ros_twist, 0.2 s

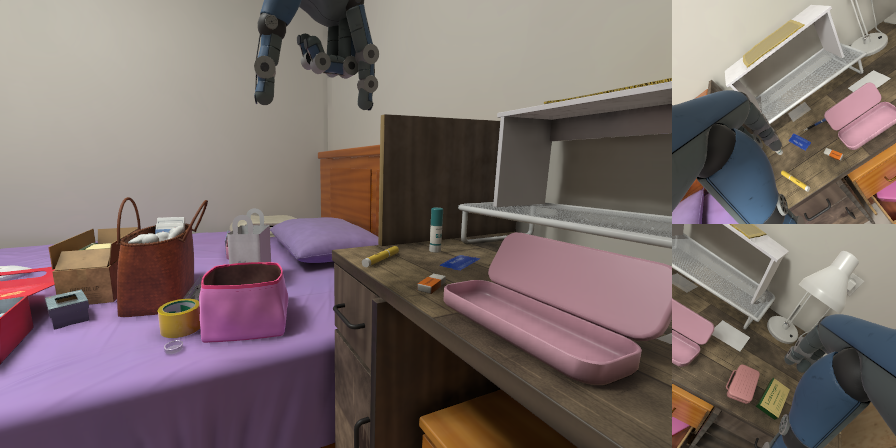R 597 65 1030, 0 0 -100, 100 0 0, 154, tips 26 -17 196, 37 167 199, 7 168 200, -22 168 194. L 568 619 1049, 0 1 -100, -100 7 0, 91, tips 27 7 198, 26 -148 200, 11 -70 120, -18 -64 107. Camera 403 135 941, 36 92 -18, 93 -36 -1

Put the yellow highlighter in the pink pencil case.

right_twist: {linear: {x: 0.001, y: 0.004, z: -0.001}, angular: {x: -0.01, y: 0.01, z: 0.00}}
right_gripper: {position: 0.154}
right_thumb: {thumb_x: 0.000, thumb_y: 0.000, thumb_z: 0.000}
right_index: {index_x: 0.000, index_y: 0.000, index_z: 0.000}
right_middle: {middle_x: 0.000, middle_y: 0.000, middle_z: 0.000}
right_ring: {ring_x: 0.000, ring_y: 0.000, ring_z: 0.000}
left_twist: {linear: {x: 0.071, y: 0.032, z: -0.102}, angular: {x: 0.05, y: -0.04, z: -0.49}}
left_gripper: {position: 0.077}
left_thumb: {thumb_x: 0.001, thumb_y: -0.046, thumb_z: 0.000}
left_index: {index_x: 0.001, index_y: 0.041, index_z: -0.001}
left_middle: {middle_x: 0.000, middle_y: 0.000, middle_z: 0.000}
left_ring: {ring_x: 0.000, ring_y: 0.000, ring_z: 0.000}
